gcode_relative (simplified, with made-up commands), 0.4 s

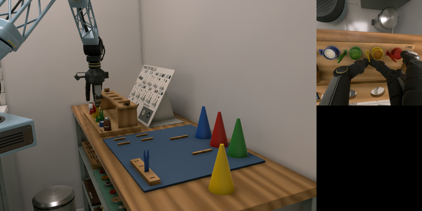R 716 233 111, 5 9 -99, 51 86 10, 0, tips 0 -12 175, 30 95 176, 0 9 178, -30 96 176. Base. Camera -261 -901 411, 78 59 -22, 60 -80 -4

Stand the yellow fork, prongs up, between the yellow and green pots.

G91 G1 X1.2 Y-0.4 Z-7.7
